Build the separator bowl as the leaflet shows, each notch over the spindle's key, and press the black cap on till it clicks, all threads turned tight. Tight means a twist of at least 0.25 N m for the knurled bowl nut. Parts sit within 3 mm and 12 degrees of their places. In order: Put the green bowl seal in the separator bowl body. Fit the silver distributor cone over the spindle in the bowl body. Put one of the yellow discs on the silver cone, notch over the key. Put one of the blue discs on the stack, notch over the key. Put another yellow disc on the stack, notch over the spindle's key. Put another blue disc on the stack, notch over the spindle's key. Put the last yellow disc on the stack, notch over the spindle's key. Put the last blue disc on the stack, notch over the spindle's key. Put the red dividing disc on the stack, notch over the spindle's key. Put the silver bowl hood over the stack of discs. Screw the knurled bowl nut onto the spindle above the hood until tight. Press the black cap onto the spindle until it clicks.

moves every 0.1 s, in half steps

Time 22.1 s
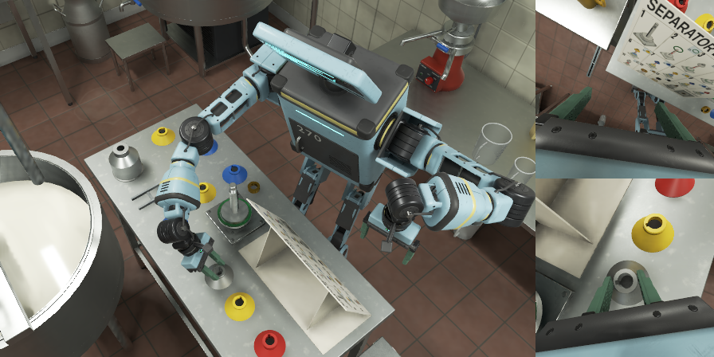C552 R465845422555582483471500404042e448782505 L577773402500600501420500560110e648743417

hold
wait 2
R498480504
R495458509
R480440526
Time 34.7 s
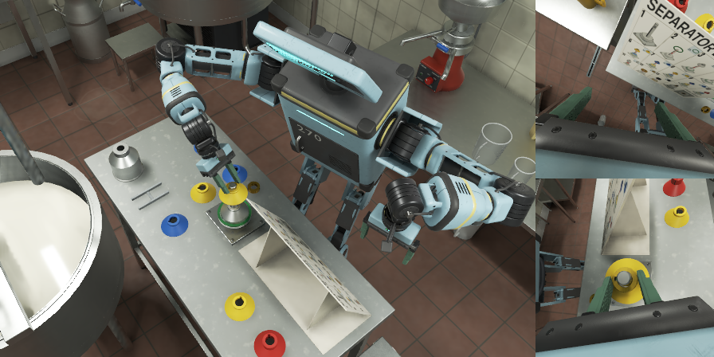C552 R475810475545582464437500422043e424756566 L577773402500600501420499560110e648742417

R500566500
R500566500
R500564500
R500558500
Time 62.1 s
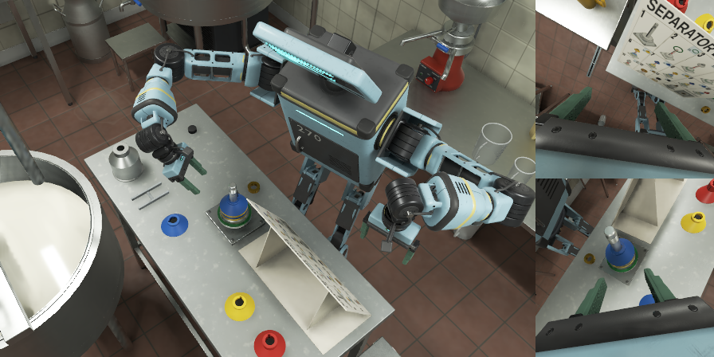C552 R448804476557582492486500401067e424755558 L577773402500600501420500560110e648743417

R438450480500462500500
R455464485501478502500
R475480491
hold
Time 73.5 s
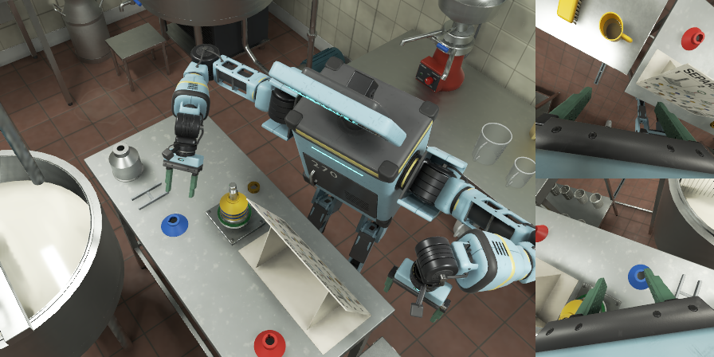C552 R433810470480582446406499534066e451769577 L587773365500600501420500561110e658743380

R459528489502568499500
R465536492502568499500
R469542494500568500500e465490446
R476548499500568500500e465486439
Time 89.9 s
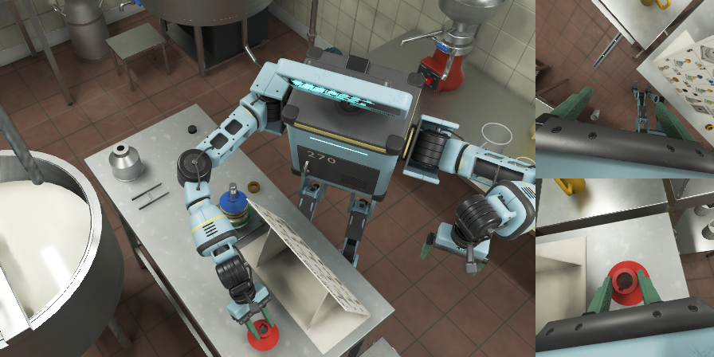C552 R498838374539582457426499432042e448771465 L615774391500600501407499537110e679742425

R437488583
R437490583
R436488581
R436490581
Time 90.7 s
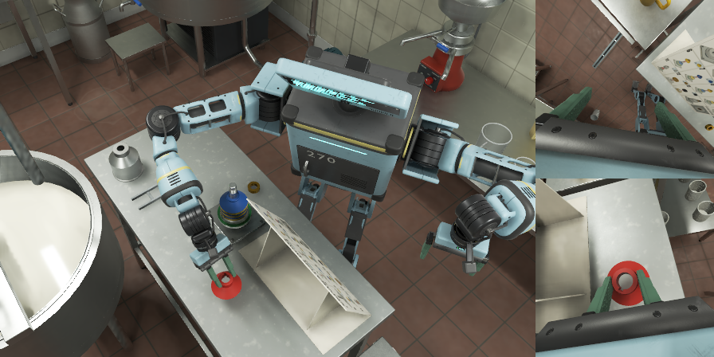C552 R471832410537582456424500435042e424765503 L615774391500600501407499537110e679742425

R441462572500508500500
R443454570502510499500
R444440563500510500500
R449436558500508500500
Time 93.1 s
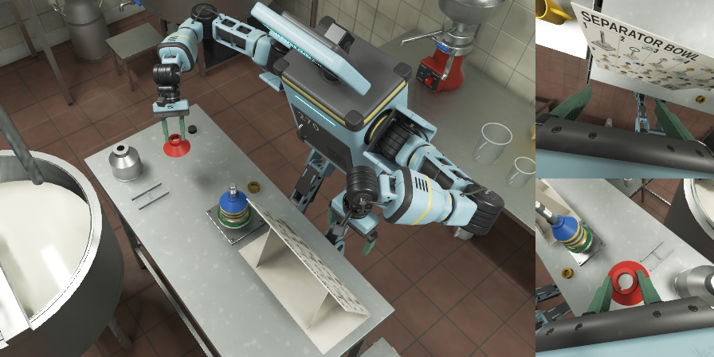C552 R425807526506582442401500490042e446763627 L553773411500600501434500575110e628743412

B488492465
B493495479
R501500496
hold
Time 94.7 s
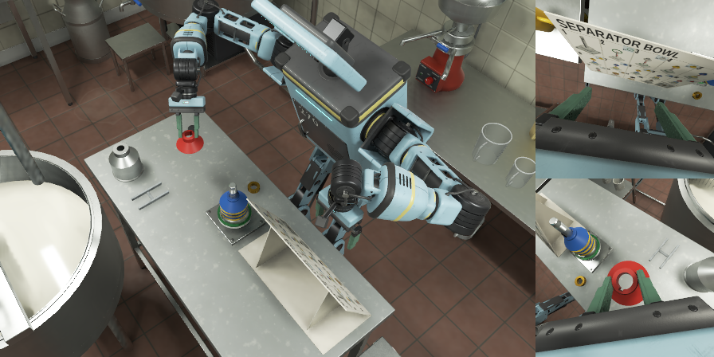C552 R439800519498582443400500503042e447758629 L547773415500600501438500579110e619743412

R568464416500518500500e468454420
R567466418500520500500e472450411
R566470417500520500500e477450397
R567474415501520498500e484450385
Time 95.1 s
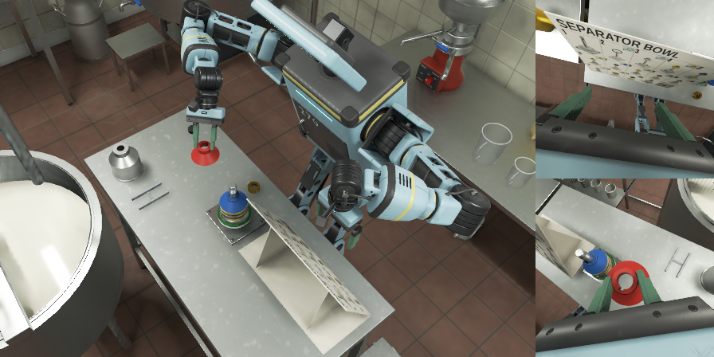C552 R454793500490582444401499517042e441748609 L547773415500600501438500579110e619743412

R567480415500520500500e493454380
R568488414500518500500e503456377
R568494416498516499500e512466378
R563500420498514499500e520474384
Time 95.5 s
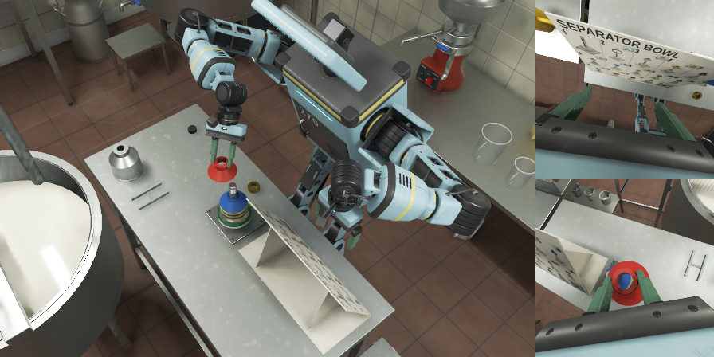C552 R468790481483582445405500530042e441738582 L547774415500600501438500579110e619743412

R549518439500510500500e518488410
R532522461
R515518484
R504508495
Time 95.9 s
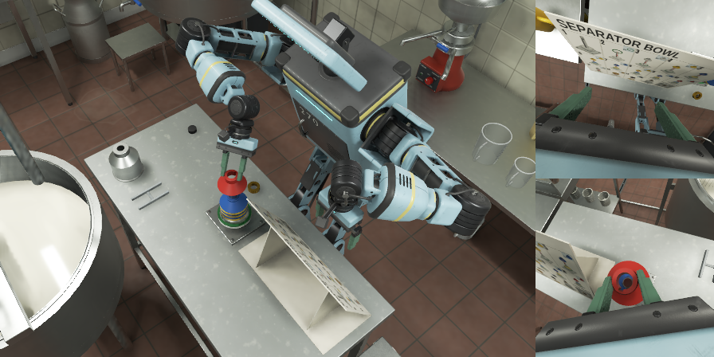C552 R474794474481582446406500533042e444737567 L547774415500600501438500579110e619743412

hold
hold
hold
R499516502
R500532503
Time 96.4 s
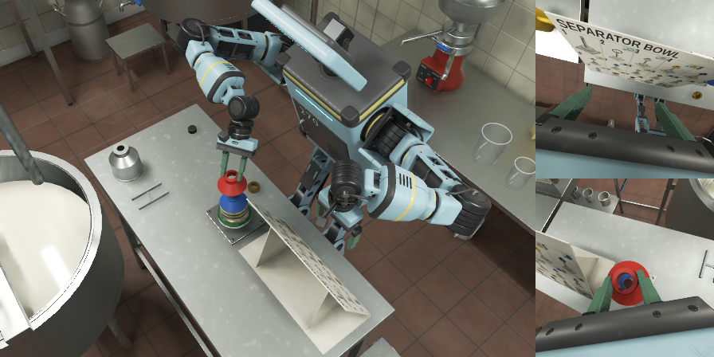C552 R474795474481582446406500533042e444738567 L547773415500600501438499579110e619743412

R500542503
R500544500500502500500
R500546500
R500546500
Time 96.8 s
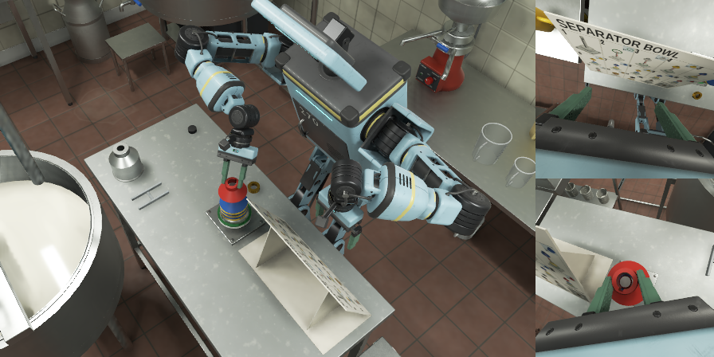C552 R474805474481582446406500534042e442744565 L547773415500600501438499579110e619743412

R500548500e495520494
R502550501
R502538501
R500522500
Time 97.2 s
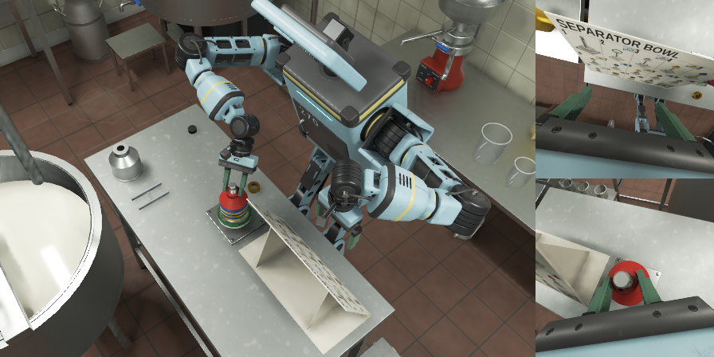C552 R474815474481582446406500534042e441749563 L547774415500600501438499579110e619743412

R500508500
hold
R500502500
hold
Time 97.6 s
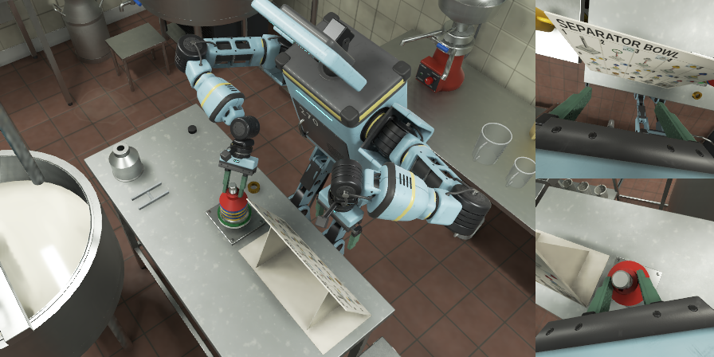C552 R474816474481582446406500534042e441750563 L547773415500600501438499579110e619743412

hold
R500504500500500500524
R501500506
R508486529
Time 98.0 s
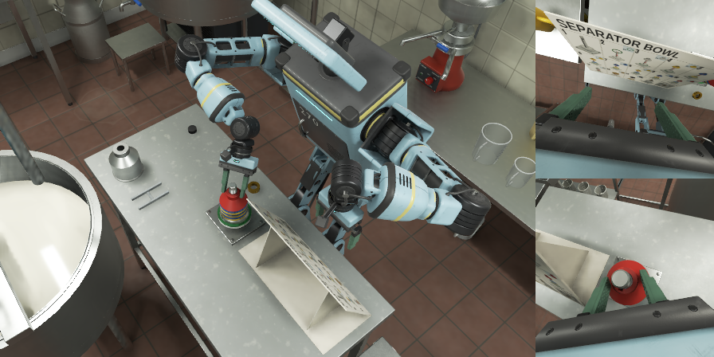C552 R475816474481582446406500534059e441750564 L547774415500600501438499579110e619743412

R511466556500500500521
R480464573500496500500e489472584
R442472577500492500500
R408486566501490498500
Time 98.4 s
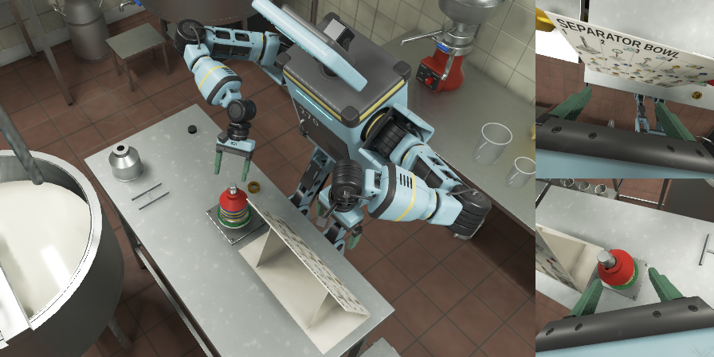C552 R470809488482581445405500531080e439746581 L547773415500600501438499579110e619743412

R389498551501488498500
R382504543500484500500e505518606
R382502543500482500500e511516588
R383500545499482502500e512520577
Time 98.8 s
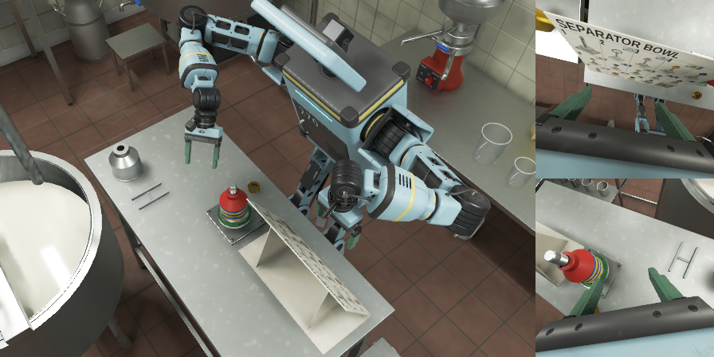C552 R445809499489582444402501520080e439750605 L547774415500600501438499579110e619743411

R383502545499482502500
R382506543500482500500
R382500543499480502500
R383502545500480503500
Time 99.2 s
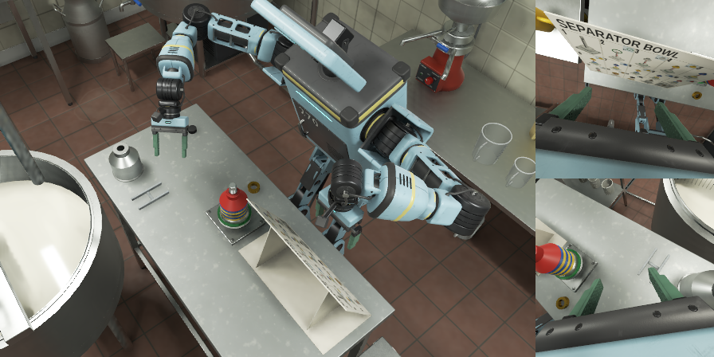C552 R419810509497582442400501507080e441756615 L547773415500600501438499579110e619743412

R383502545500482503500
R385504543500484500500e491514478
R385504543500484500500e490512467
R394504537500486503500e489514459
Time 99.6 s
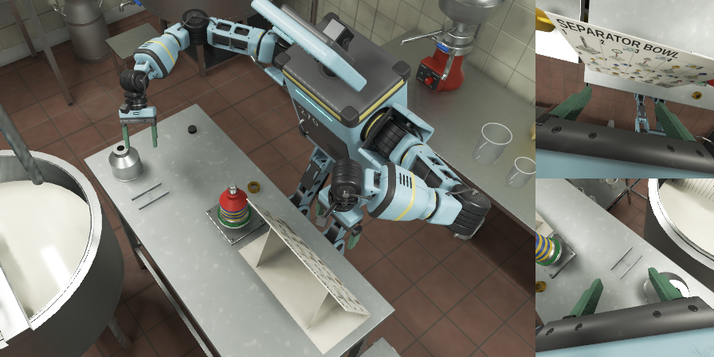C552 R394810519504582443400501494080e439760611 L547773415500600501438500579110e619743412

R406508534500490503500e486512449
R419510531500492503500
R436528524500494503500
R459536514
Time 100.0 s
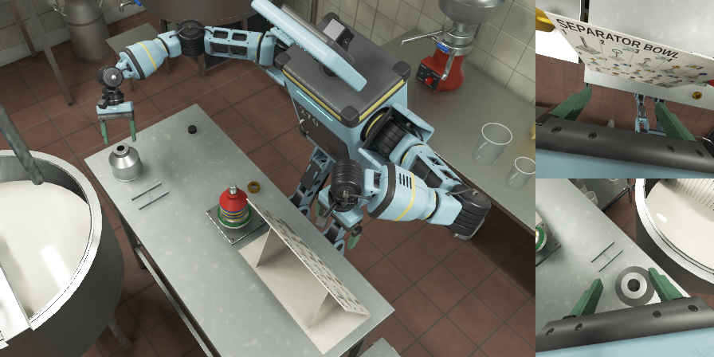C552 R377814526508582443401500487080e437764600 L547773415500600501438500579110e619743412

R481520506
hold
R500500503500500500500
hold
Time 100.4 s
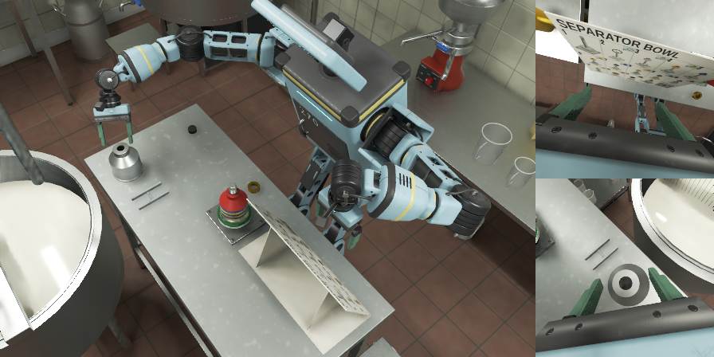C552 R375817527508582443401500486080e436765597 L547773415500600501438500579110e619743412

hold
hold
R502518504
R505534506
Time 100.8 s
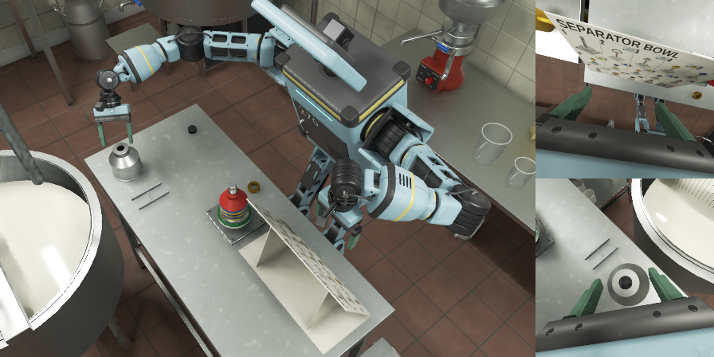C552 R375818527508582443401500486080e436766598 L547773415500600501438499579110e619743412

R504540505
R502534501
R500526500
R500514500
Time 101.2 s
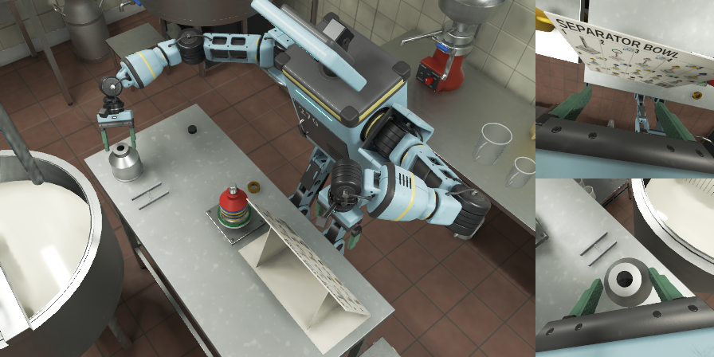C552 R375826528508582443401500486080e436769598 L547773415500600501438500579110e619743412

R500506500
hold
hold
R500500500500500500462
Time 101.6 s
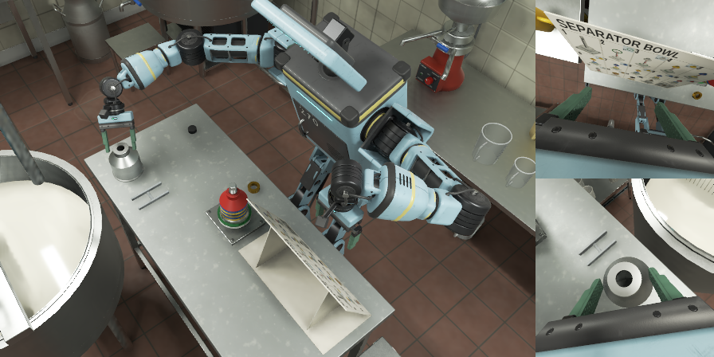C552 R375826528508582443401500486080e436770598 L547773415500600501438500579110e619743412

hold
hold
hold
hold
hold
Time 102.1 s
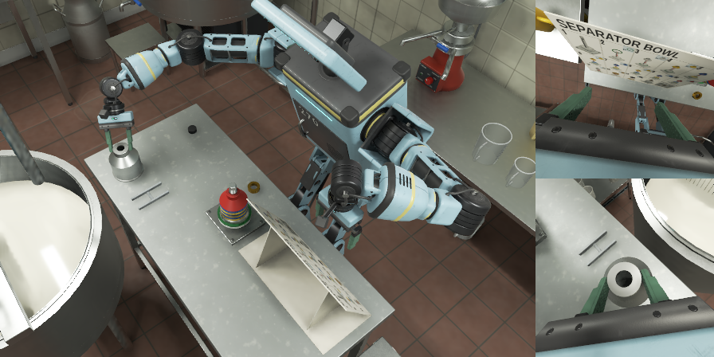C552 R375826528508582443401500486056e436770598 L547773415500600501438499579110e619743412

R501480498
R508458496
R529438485
R552432474
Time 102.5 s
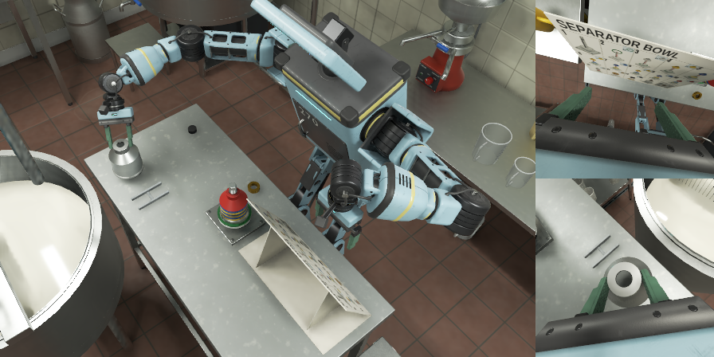C552 R378819527508582443401500487056e437766601 L547773415500600501438500579110e619743412

R569432465
R581434459
R587436455e507464523
R587438455e506462512
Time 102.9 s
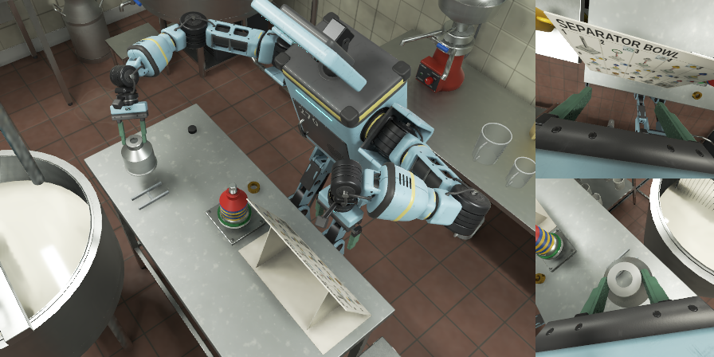C552 R394805518507582443401500487056e439758609 L547773415500600501438500579110e619743412

R587438455
R587436455
R587436455
R585438454
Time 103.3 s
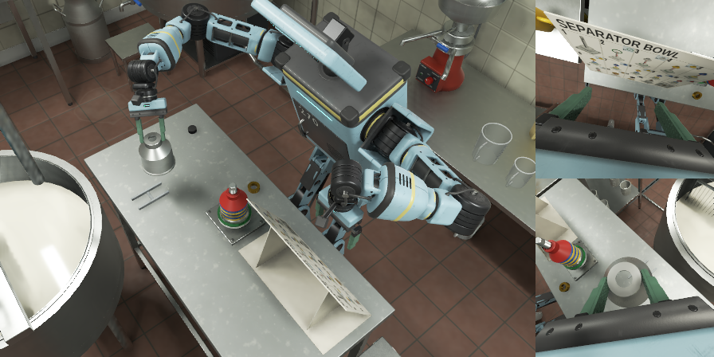C552 R413791508507582443401500487056e440751609 L547773415500600501438500579110e619743412

R585438454501500498500e504456478
R588438454
R589444455
R591450453
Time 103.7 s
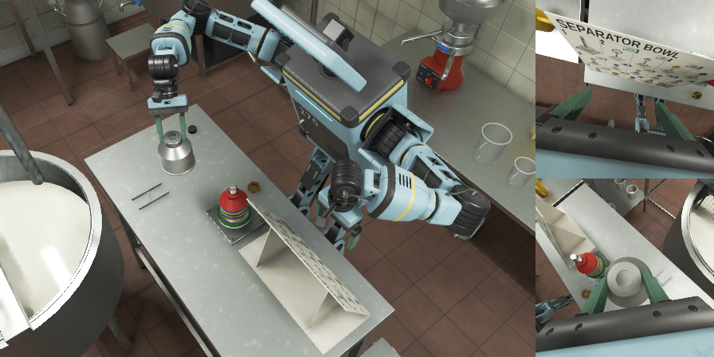C552 R432778497508582443401500487056e441742604 L547773415500600501438500579110e619743412

R593458450
R597468448e509458452
R601480446e513456447
R601490446e515458441
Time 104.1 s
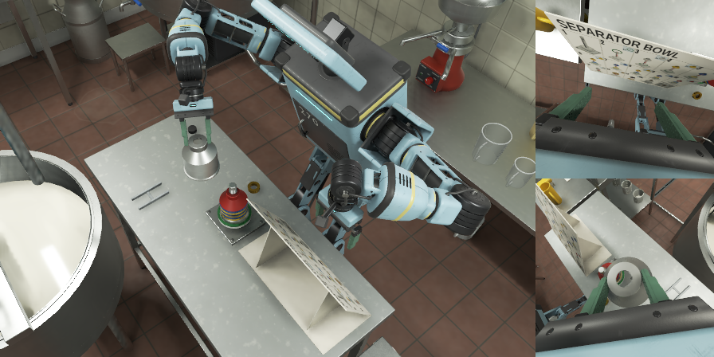C552 R453771486507582443401500487056e443733593 L547773415500600501438500579110e619743412

R596500450e516464439
R591498453
R568514466
R544518478
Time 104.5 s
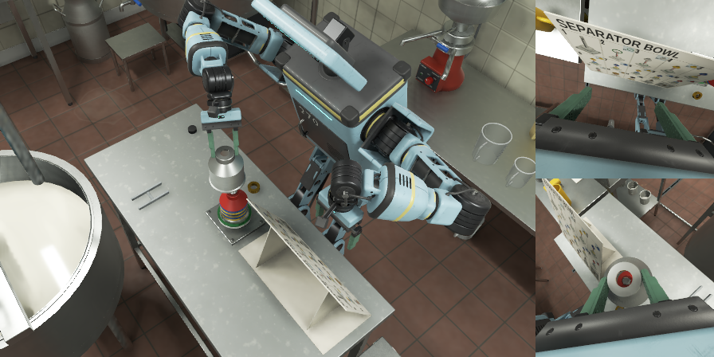C552 R472772476507582443401500487056e447726581 L547774415500600501438500579110e619743412

R519514492
R504506498
hold
hold
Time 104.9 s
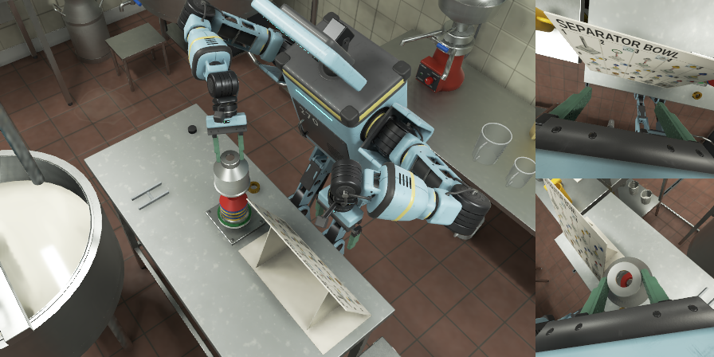C552 R475774474508582443401500487056e447726579 L547773415500600501438500579110e619743412

hold
R499516502
R499536502
R499554502
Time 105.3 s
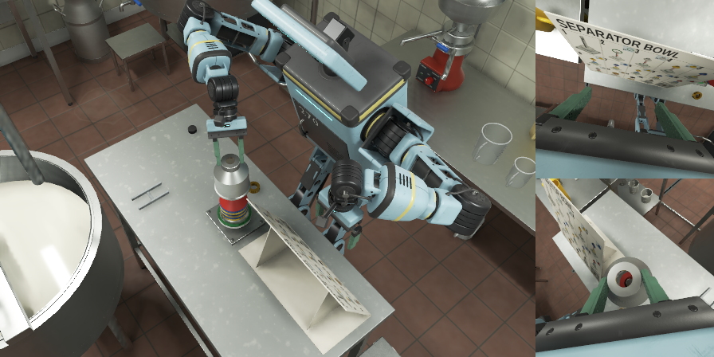C552 R475779474508582443401500487056e446727579 L547773415500600501438500579110e619743412

R499562502
R500566503e494518488
R500566500e493518490
R500566500e494520485
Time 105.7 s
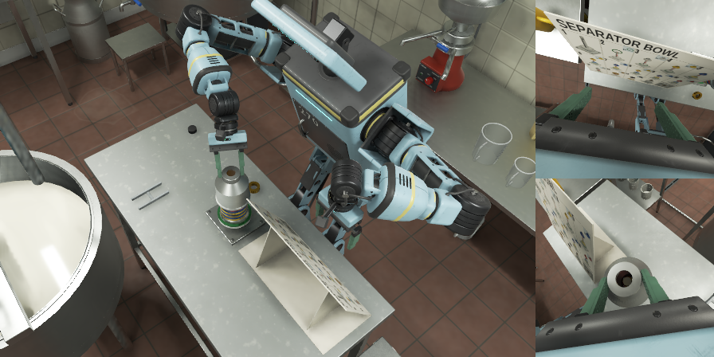C552 R475794474508582443401500487056e444732577 L547774415500600501438499579110e619743412

R500566500
R502556501
R502546501
R499546502
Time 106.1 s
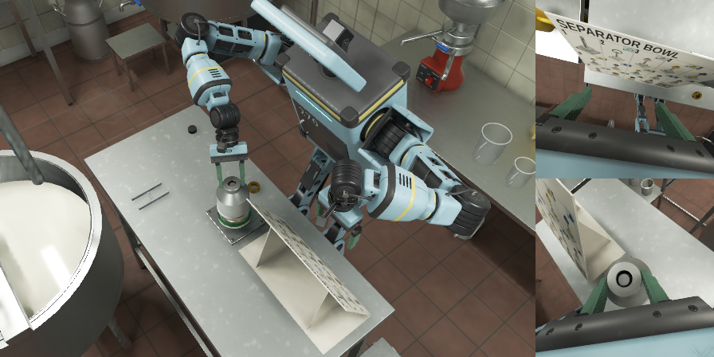C552 R475807475508582443401500487056e442737574 L547773415500600501438499579110e619743412

R499550502
R500538500
R499524502e500504493
R499510502e502502494
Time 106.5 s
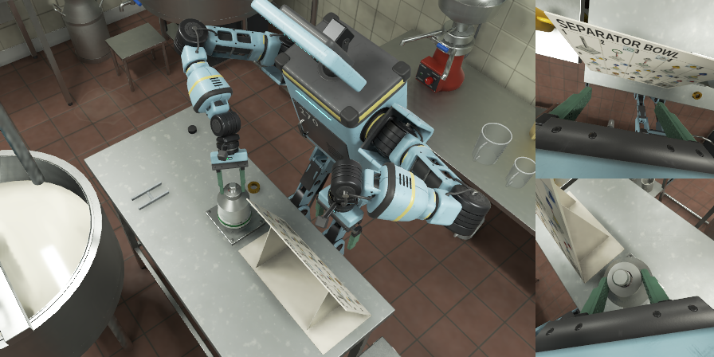C552 R475814475508582443401500487056e441741572 L547773415500600501438500579110e619743412

Re501500498
hold
hold
R498502499500500500524
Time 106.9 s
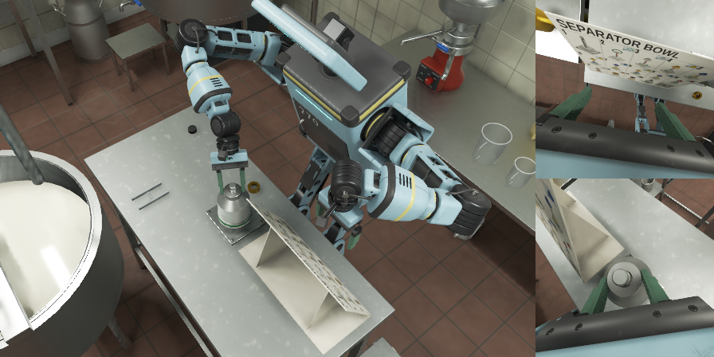C552 R475814475508582443401500487057e441741571 L547774415500600501438500579110e619743412

R497498500
R498470513
R501440528502498501488
R513436552509484502500
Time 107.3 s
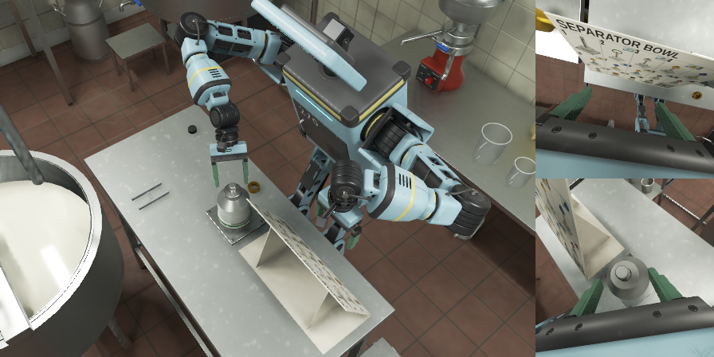C552 R475806479508582444401500485071e442738576 L547773415500600501438499579110e619743412

R526456572518468503500
R536500572524454508500
R539544565529442512500
R536568552530438513500e498514463
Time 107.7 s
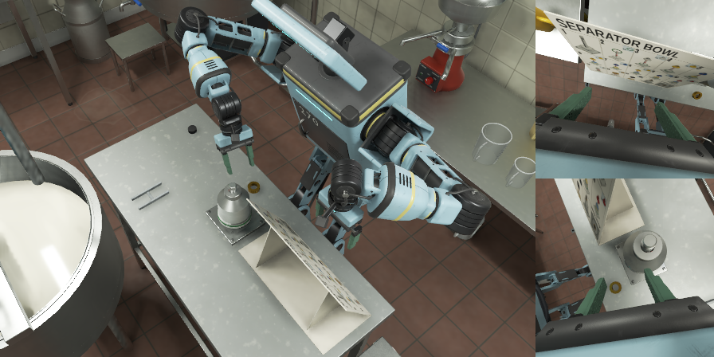C552 R482809494519592465413499450066e441737581 L547774415500600501438500579110e619743412

R527572543530438517500e501512448
R524574538526440522500e507514435
R523580535522440524500
R522588534519440527500
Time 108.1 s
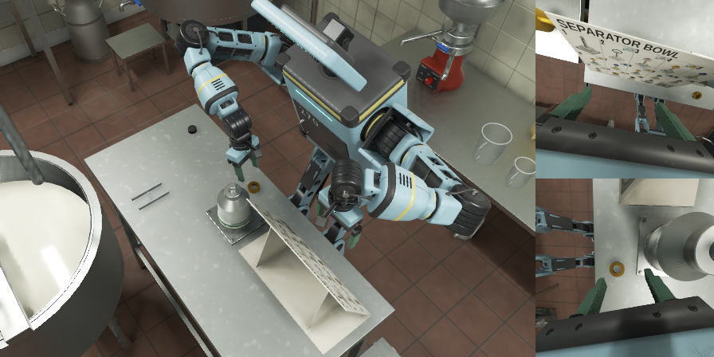C552 R487826502513599491445500417066e442740568 L547773415500600501438500579110e619743412

R519592534517442528500
R513582525510458520500
R509566514505476514500e512522454
R505536506502488507500e508512473
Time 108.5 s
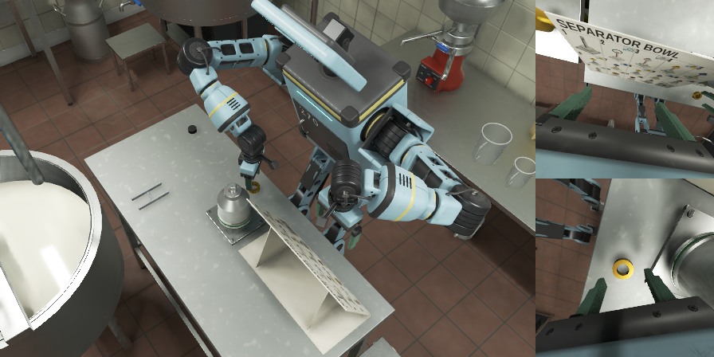C552 R490842507500600500470500405066e445746555 L547773415500600501438500579110e619743412

R502510501e504500491
hold
hold
hold
